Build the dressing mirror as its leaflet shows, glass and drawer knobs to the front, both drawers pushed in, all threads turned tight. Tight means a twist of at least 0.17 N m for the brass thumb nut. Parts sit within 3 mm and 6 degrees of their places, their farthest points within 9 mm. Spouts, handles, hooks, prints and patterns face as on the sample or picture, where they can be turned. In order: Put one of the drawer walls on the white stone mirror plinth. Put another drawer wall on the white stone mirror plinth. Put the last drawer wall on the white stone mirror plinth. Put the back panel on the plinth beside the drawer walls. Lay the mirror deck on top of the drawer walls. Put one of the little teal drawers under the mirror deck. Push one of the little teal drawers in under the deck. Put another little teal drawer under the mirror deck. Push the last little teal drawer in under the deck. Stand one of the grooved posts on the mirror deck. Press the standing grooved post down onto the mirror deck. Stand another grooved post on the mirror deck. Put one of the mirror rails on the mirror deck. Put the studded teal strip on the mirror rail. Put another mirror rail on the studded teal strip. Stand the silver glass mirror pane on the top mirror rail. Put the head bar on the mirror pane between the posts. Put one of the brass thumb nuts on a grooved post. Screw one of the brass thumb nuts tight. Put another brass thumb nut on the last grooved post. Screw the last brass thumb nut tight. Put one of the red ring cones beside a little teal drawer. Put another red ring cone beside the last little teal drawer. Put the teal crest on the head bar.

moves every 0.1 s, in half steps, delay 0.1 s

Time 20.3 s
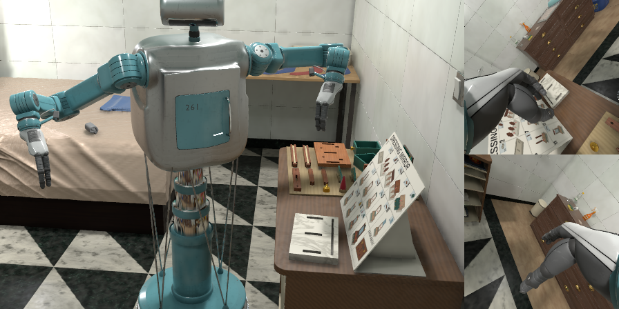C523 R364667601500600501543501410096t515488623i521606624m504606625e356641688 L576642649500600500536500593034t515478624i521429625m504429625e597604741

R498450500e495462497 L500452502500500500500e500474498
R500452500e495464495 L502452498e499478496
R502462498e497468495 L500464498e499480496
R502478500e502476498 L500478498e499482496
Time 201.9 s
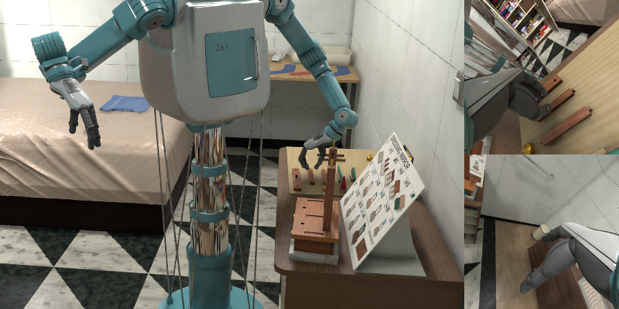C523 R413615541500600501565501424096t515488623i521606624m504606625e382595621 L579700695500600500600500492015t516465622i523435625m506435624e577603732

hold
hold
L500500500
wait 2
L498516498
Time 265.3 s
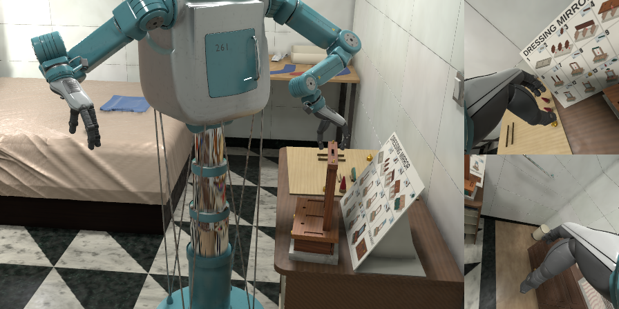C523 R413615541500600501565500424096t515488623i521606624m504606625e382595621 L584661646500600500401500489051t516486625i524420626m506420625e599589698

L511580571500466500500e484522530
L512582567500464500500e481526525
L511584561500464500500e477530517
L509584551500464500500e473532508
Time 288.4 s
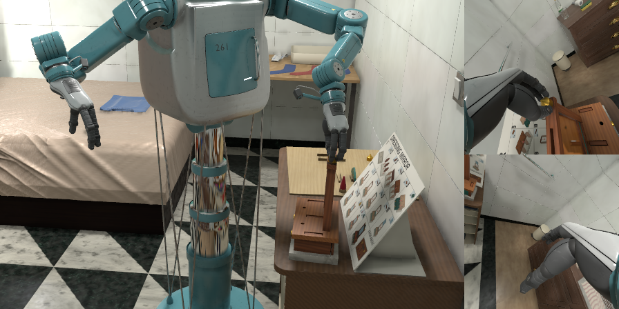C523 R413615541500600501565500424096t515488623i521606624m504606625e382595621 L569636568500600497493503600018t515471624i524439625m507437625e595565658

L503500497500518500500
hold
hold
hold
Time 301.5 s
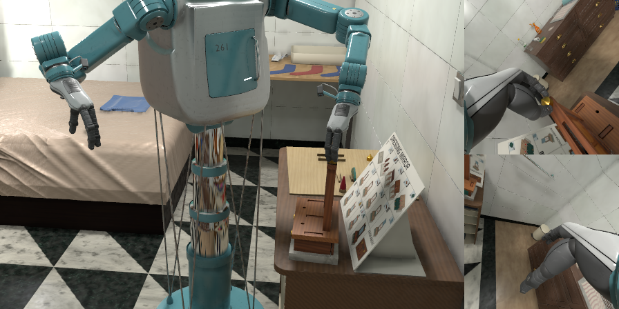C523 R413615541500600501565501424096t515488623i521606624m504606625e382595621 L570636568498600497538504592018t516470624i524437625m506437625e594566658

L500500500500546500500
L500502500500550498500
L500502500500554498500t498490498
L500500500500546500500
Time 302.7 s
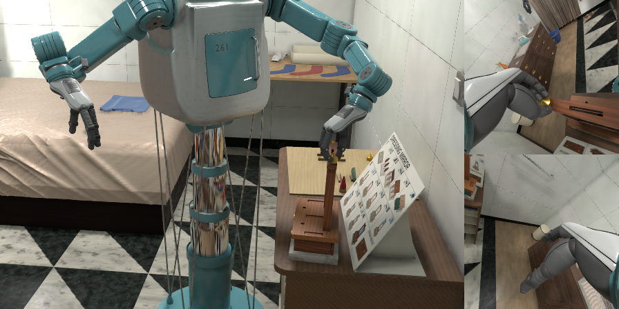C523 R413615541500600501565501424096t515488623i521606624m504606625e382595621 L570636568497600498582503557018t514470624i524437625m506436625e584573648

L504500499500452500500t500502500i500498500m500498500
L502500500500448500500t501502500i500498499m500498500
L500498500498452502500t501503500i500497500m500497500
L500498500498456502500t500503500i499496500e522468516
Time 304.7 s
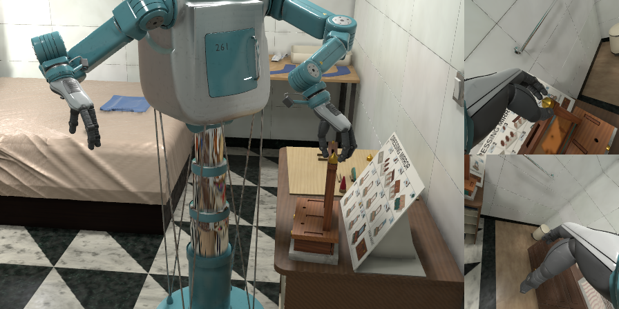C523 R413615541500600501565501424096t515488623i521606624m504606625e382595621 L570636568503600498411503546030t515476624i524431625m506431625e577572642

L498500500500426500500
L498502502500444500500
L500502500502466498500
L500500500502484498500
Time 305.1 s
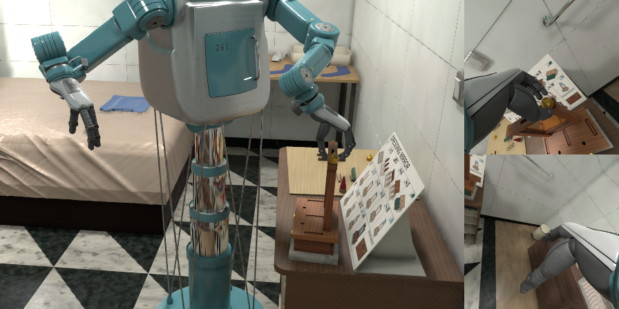C523 R413615541500600501565501424096t515488623i521606624m504606625e382595621 L570636568503600500400503503030t515476624i524431625m506431625e567574636

hold
hold
L502500500500502500500t500496500i500502500m500502500
L502500502t500494500i500504500m500504500
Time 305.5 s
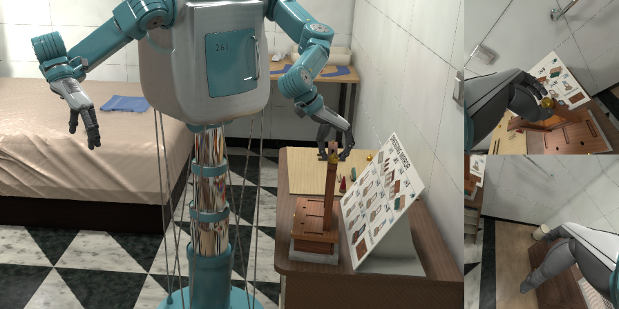C523 R413615541500600501565501424096t515488623i521606624m504606625e382595621 L570636568503600500400503496030t515476624i524431625m506431625e564574635

L502500502500504500500i500504500m500504500
Lt500498500i500504500m500504500
L502500500500504500500t500501500i500504500m500505500
L500500500500508500500i500504500
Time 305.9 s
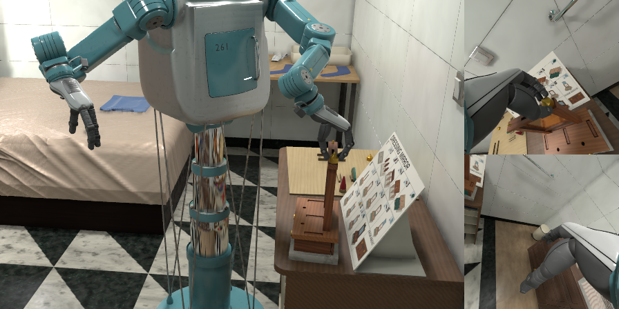C523 R413615541500600501565501424096t515488623i521606624m504606625e382595621 L570636568503600500400503498021t515472625i524436625m506436625e565574635

L500502500500516500500t500495499i499500500m500500499
L498502500500528500500t501489497i499501499m500500499
L498502500500550500500t501486497i499503499m500502499
L500502500498568500500t500491498
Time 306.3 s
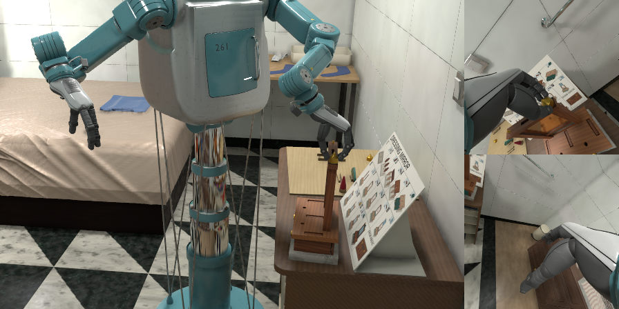C523 R413615541500600501565501424096t515488623i521606624m504606625e382595621 L570636568504600500401504514019t516470624i523436625m506436625e568574637

L500502502500580502500t499494499i500504499
L498502502500586502500t499493498
L498502500500588500500t500491497i499505498m500504498e564480552
L498502500500588500500
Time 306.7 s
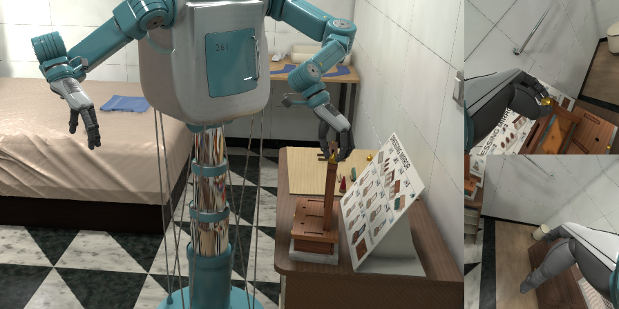C523 R414615541500600501565500424096t515488623i521606624m504606625e382595621 L569637568503600498426503567018t516470624i524436625m506436625e583572647

L498502500500586502500
L500500500500584502500e536478535
L502500502500578502500t499491498
L502502500500568502500
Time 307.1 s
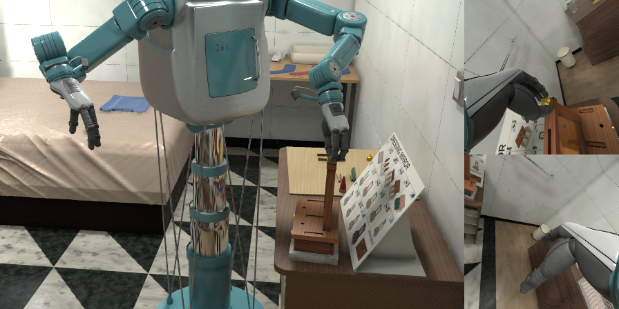C523 R413615541500600501565500424096t515488623i521606624m504606625e382595621 L569637568501600497486503599018t516469624i523436625m506436624e594566657

L500500500498552500500e506476499
L502500500498536500500t499492498i500504499m500503499
L502500500500518500500t499494498i500503499
Li500503500
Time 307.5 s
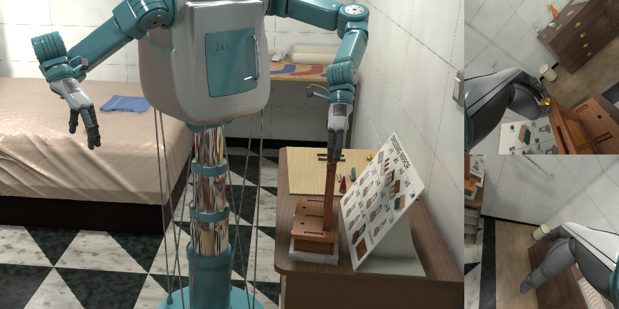C523 R413615541500600501565501424096t515488623i521606624m504606625e382595621 L569637568499600496514504599019t515470624i524436625m506436624e595563657

hold
Lt499494499
L500500500500498500500t499495499i500502499m500502500
L500500500500490500500t500498500i500501500m500501500
L502500500500478500500t500500499i500499500m500499500
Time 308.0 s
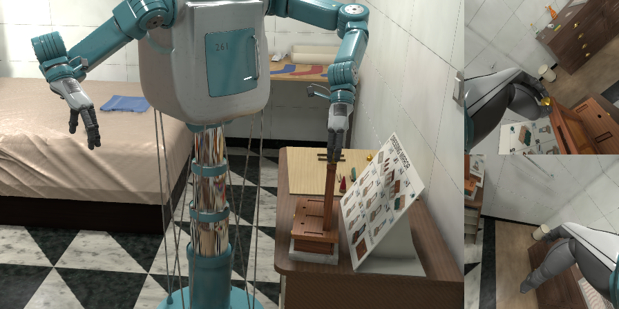C523 R413615541500600501565501424096t515488623i521606624m504606625e382595621 L569637568499600497513503599019t515470624i524436625m506436625e595563657

L502500500500462500500t500501500i500498500
L502500498500448500500t500502500i500498500m500498500
L502500498500436500500t500503500i500497500m500497500e484520485
L500498498500426500500
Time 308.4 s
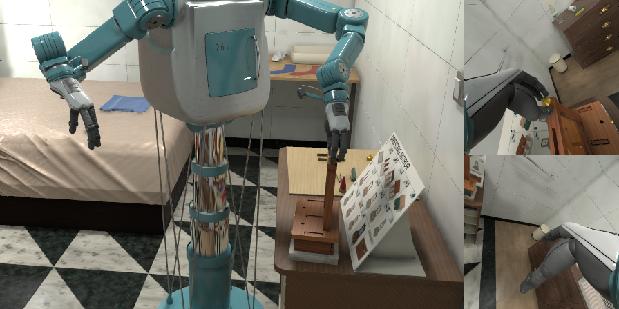C523 R414615541500600501565501424096t515488623i521606624m504606625e382595621 L570637568500600497482503598023t515472624i524434625m506434625e594565657

L498498498500420500500i500498500
L500500498500416500500t500501500m500499500e456520456
L500500498500416500500t500501500i500499500m500499500
L498500498500416498500
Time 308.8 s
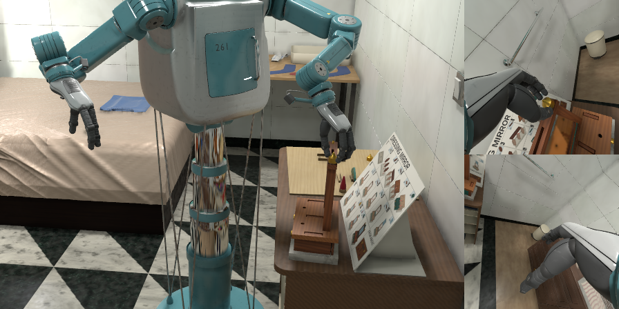C523 R413615541500600501565501424096t515488623i521606624m504606625e382595621 L570636568502600497425503566028t515475624i524432625m506432625e585571648

L498500500502416498500
L498500498502416500500
L500502498500420500500
L500502500500426500500
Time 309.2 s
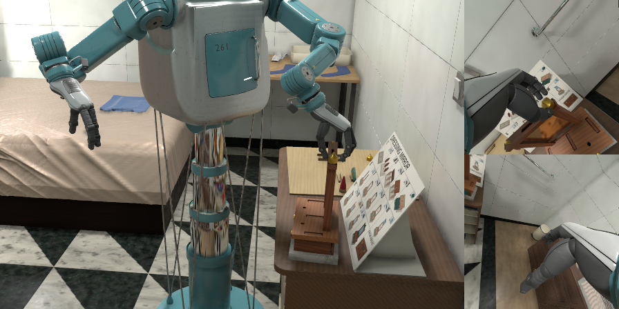C523 R413615541500600501565501424096t515488623i521606624m504606625e382595621 L570636567503600499401503511029t515475624i524431625m506431625e569575638

L498500502502444500500
L498500502502464500500
L500500500500484498500t500501500
hold
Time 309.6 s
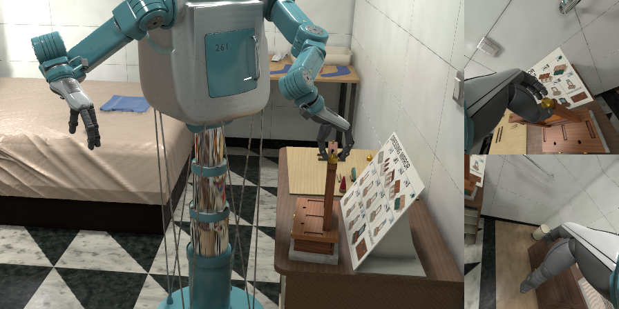C523 R413615541500600501565501424096t515488623i521606624m504606625e382595621 L570636568503600501402503482029t515475624i524431625m506431625e558575633

L500500500500500500500
hold
hold
L500500500500502500500t501498500i500503500m500502500
Lt501493500i500505500m500504500
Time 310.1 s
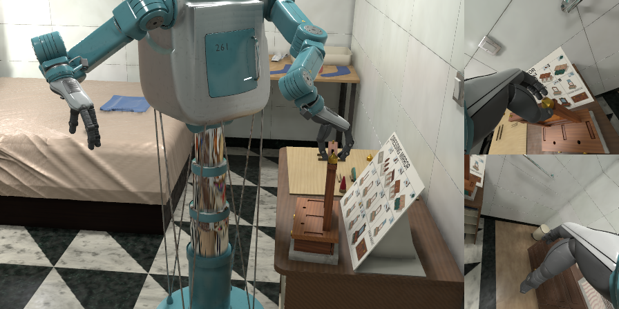C523 R413615541500600501565501424096t515488623i521606624m504606625e382595621 L570636568503600501402503482029t515475624i524432625m506432625e558575633

L502500502500502500500i500505500
L500500500500504500500t500500501i500505500m500504501
L500500500500506500500t500503500i500504500m500504500
L500502500500508500500t500499500i499501500m499500500
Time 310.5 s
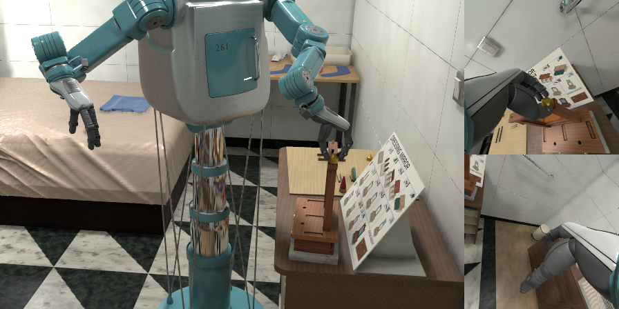C523 R413615541500600501565501424096t515488623i521606624m504606625e382595621 L570636568503600501401503484021t515472625i524437626m506436626e559575633

L500502500500514500500t500493498i499501499m500500499
L498502500500526500500t501489498i499503499m500502499
L500502502500548500500t500491498e559498528
L500502502500570500500t500493499
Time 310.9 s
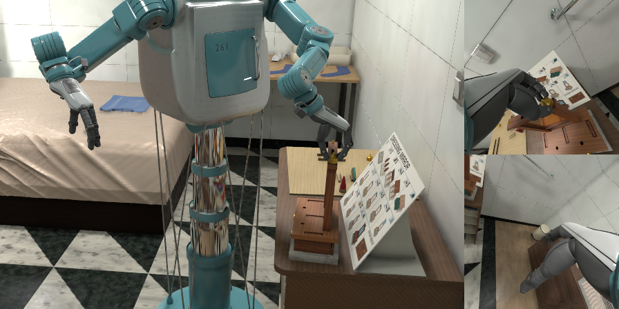C523 R413615541500600501565501424096t515488623i521606624m504606625e382595621 L569636568504600500400504505019t516470624i524437626m506436625e567575637

L500502502500582500500i499505499m500503499
L498502500500586502500t500492498m500504498
L498502500500586502500t500491497i499506498e573482552
L498502500500586500500t500490497
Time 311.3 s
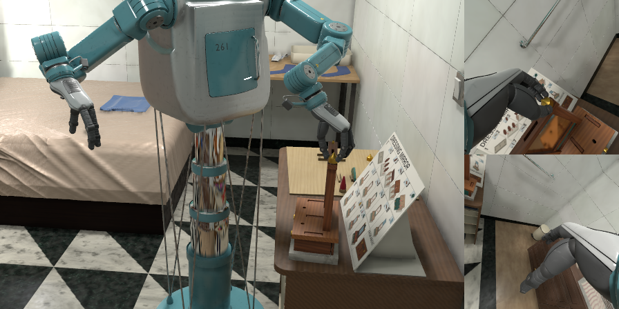C523 R413615541500600501565500424096t515488623i521606624m504606625e382595621 L569636568503600498417503555018t516470624i523437626m506437625e579574645

L500502502500586500500m500504499
L500502500500586502500e547476545
L502502500500584502500
L502502500500578502500
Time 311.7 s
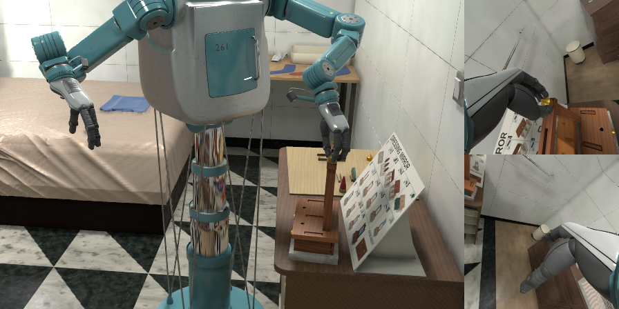C523 R413615541500600501565500424096t515488623i521606624m504606625e382595621 L569637568501600497473503596018t516470624i524437625m506437625e593568656

L502502500500568502500
L500502500500558500500
L502502500500550500500e501478494
L502500500500544500500
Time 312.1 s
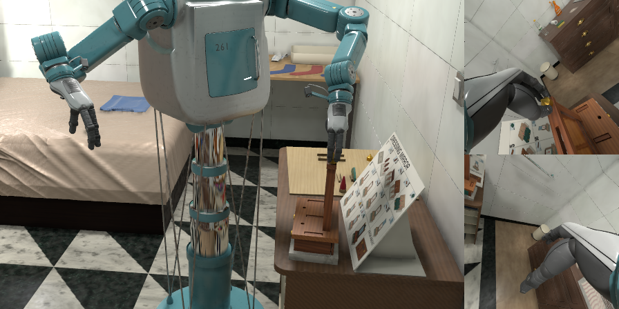C523 R413615541500600501565501424096t515488623i521606624m504606625e382595621 L569637568499600497517503599018t516470624i524437625m506437625e595563657

L502500498500538500500
L500502498500536500500
L500502500500538500500t499494499i500504499m500503499
L500500500500540500500
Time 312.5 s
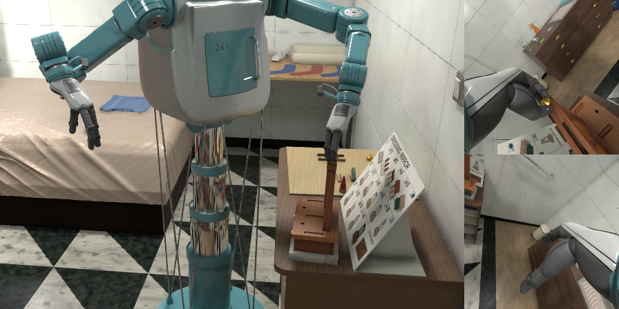C523 R413615541500600501565501424096t515488623i521606624m504606625e382595621 L569637568499600497540503592018t516470624i524437625m506437625e594565657

L500502500500544500500
L500502500500548500500i500503499
L500502500500552500500t500492498
L500502500500554498500t500491498i499504499
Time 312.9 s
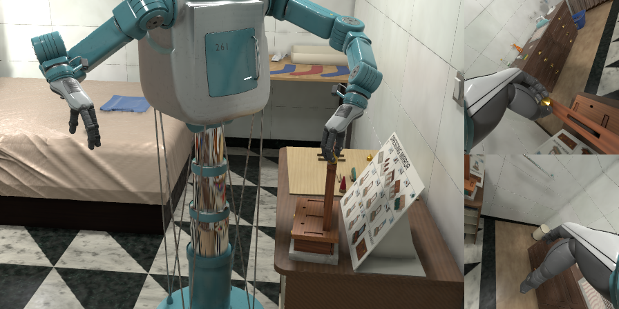C523 R413615541500600501565501424096t515488623i521606624m504606625e382595621 L569637568497600498567503574019t515471624i524437625m506437625e590571654

L500502498500546498500t500493498i499503499
L500500498500534500500t500492498i499504499
L500500500500518500500t500490498i499505499m500504499
Lt500490497
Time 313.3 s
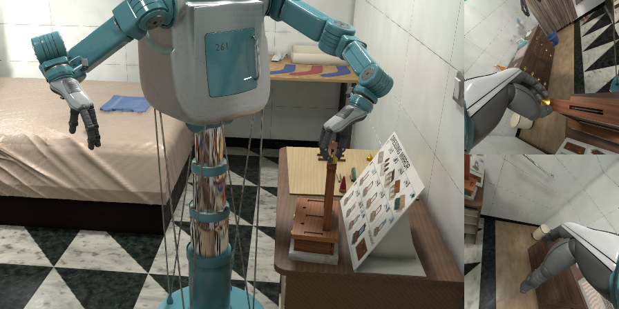C523 R413615541500600501565501424096t515488623i521606624m504606625e382595621 L569637568496600499586504551018t515470624i524437625m506437625e580573645

Lt500494498i500503499m500503499
Lt500494498
Lt500495499m500502499
L502500500500488500500t500498500i499501500m500501500
L502500500500474500500t500500501i500499500m500499500
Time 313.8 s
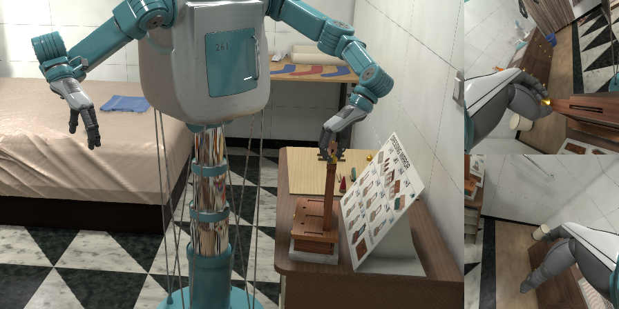C523 R413615541500600501565501424096t515488623i521606624m504606625e382595621 L569637568497600499586504551019t515471624i525437625m506436625e580573645

L504500499500460500500t500501500i500498500m500498500e546492541
L504500499500448500500t500501500i500498500m500498500
L502498500500444500500t500502499i500497500m500498500
L500498500498448500500t500504500i500496500m500497500
